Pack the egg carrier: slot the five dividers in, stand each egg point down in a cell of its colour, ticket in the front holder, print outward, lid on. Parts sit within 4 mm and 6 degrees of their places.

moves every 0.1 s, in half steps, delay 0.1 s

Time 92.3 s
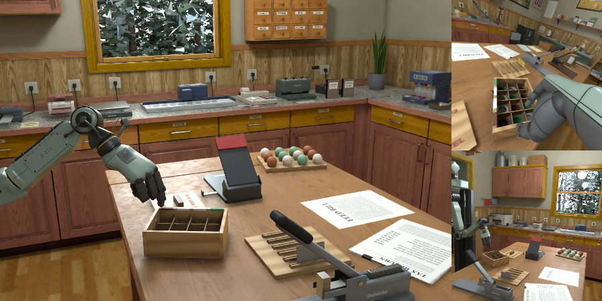C516 R452607524521595522576499435026t520525648i520587650m508552590r487548580e345597503

B436503435
B436503436
R500500500 B435504436
B434504434
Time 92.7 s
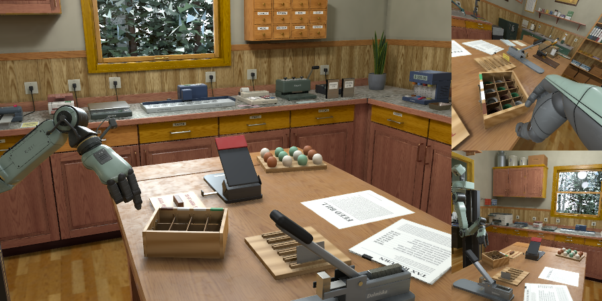C516 R439607521525595518562499422026t520525648i520587650m508552590r487548580e330597521

B433504435
B433504435
B432504434
B432504435
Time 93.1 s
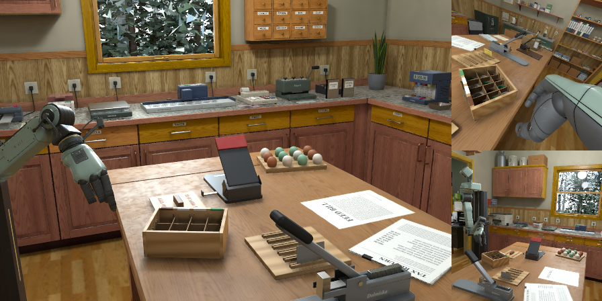C516 R424607520528595513545499411026t520525648i520587650m508552590r487548580e318597543

B432504434
B433505435
B434505435
B434504438
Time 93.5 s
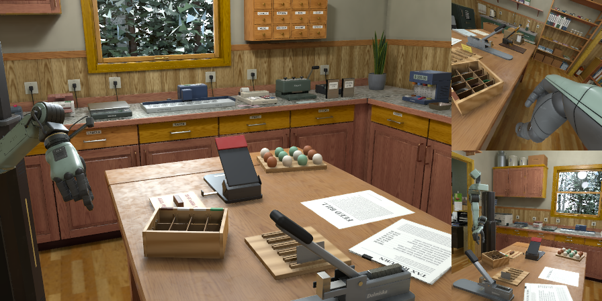C516 R410607523530595507526499403026t520525648i520587650m508552590r487548580e311597567

B434504439
B435504438
B437504439
B439504441
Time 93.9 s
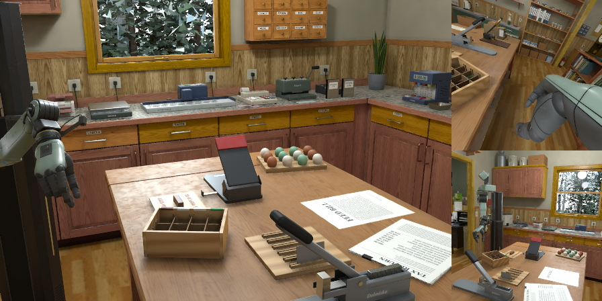C516 R398607529531595501507499400026t520525648i520587650m508552590r487548580e309597591

B440504442
B441504444
B443504446
B445504449
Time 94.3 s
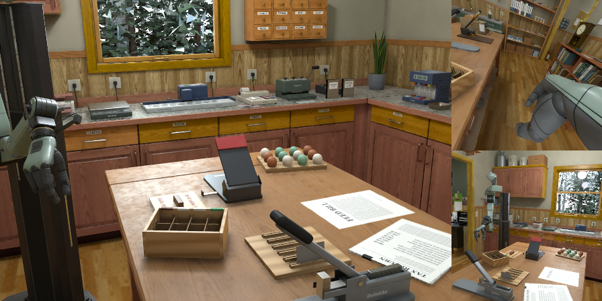C516 R387607536530595495488499401026t520525648i520587650m508552590r487548580e311597614

B447503451
R502500499 B450503454
B452503455
B454503459
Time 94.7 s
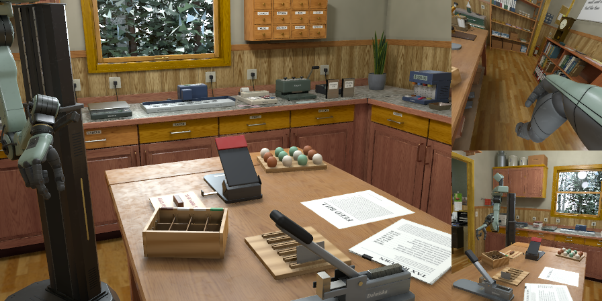C516 R379607544529595490473498404026t520525648i520587650m508552590r487548580e316597633

B457502462
B460502465
B463502467
B465502471
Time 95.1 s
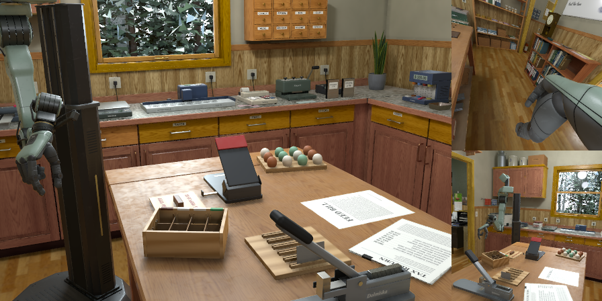C516 R373607551527595487460498408026t520525648i520587650m508552590r487548580e323597648

B468501475
B472501478
B475501480
B478501483
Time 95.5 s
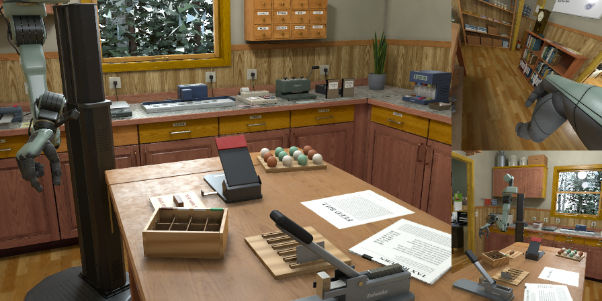C516 R370607557526595484452498412026t520525648i520587650m508552590r487548580e329597658

R502502499 B481500487
R503500501500498500500 B485500489
B488500490
B491500491
